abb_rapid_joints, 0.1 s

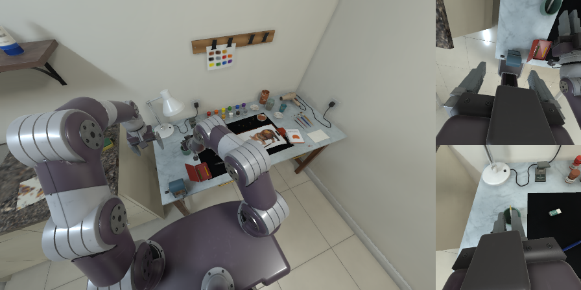R joints -15 40 48 69 0 -29 0, 622 -43 184, 76 20 -61, 25 -97 0, 16. L joints -9 28 4 94 0 53 9, 485 125 361, 0 0 -100, 0 -100 0, 94. Torso joints 792. Camera 13 -26 909, 56 -22 -80, -36 -93 0
T_ROB_R: MoveAbsJ [-14.6,40.3,47.7,68.5,0.2,-28.8,-0.1], vmax, fine, tool0;
T_ROB_R: g_MoveTo 16.1;
T_ROB_L: MoveAbsJ [-8.6,28.2,4.3,94.1,0.0,53.3,8.6], vmax, fine, tool0;
T_ROB_L: g_MoveTo 94.0;
Set_torso [791.8];

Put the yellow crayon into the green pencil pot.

Stop;
